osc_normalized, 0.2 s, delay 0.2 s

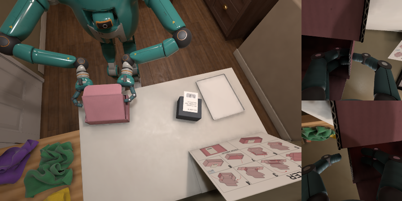R 596 -91 102, 97 16 -16, -15 99 5, 43, tips 0 -32 130, 12 28 133, -12 29 133. L 594 96 109, 98 -13 -15, 12 99 -4, 0, tips 0 9 129, 12 -8 129, -12 -8 129. Base. Camera 836 217 751, -36 2 -93, 7 100 0

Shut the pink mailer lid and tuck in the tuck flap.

[0.000, 0.000, 0.000, 0.000, 0.000, 0.000, -0.41, 0.000, -0.005, 0.006, 0.000, 0.000, 0.000, 0.000, 0.022, 0.009, 0.000, 0.000, 0.000, 0.000, 0.000, 0.000, 1.00, 0.000, -0.007, -0.007, 0.000, 0.007, -0.006, 0.000, 0.000, 0.000, 0.000, 0.000, 0.000]
